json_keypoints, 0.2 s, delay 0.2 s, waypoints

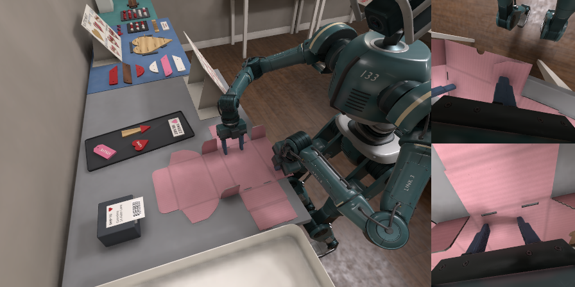R 476 -101 17, -1 21 -98, -100 -6 0, 59. L 350 46 23, 2 -34 -94, -5 94 -34, 0. Base. Camera 695 557 756, -15 -69 -71, -96 27 -5
{"right": {"points": [477.9, -125.9, 134.0, 516.0, -98.3, 16.7, 436.7, -103.4, 16.6]}, "left": {"points": [347.2, 87.0, 136.2, 349.2, 55.2, 20.0, 350.2, 36.5, 26.9]}, "base": [0.0, 0.0, 0.000]}

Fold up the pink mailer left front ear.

{"right": {"points": [478.1, -124.4, 130.2, 515.9, -97.9, 12.4, 435.6, -101.9, 13.1]}, "left": {"points": [352.5, 81.2, 167.0, 351.3, 54.6, 49.0, 348.8, 26.5, 59.2]}, "base": [-0.6, -0.2, 0.000]}
